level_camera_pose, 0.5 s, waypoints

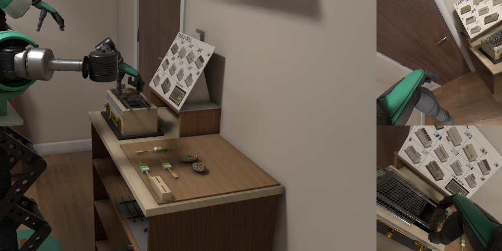R -228 525 1829, -1 100 0, 92 1 38, 63, tips 15 7 125, 24 85 126, 6 85 125, -10 43 56, -22 42 51. L -666 337 2225, 0 100 0, -85 0 -53, 96, tips 15 12 123, 21 -106 124, 4 -106 125, -13 -107 122, -28 -104 102. Base. Camera 1525, 2 34 94, 100 -5 0
R443631707499600500592501538063t500500500i500500500m500500500r500500500l500500500 L334584806500600500415500447096t500500500i500500500m500500500r500500500l500500500 B500500500

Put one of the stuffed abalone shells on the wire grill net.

R434631743499600500592500540048t500511500i499495500m500493500r500501500
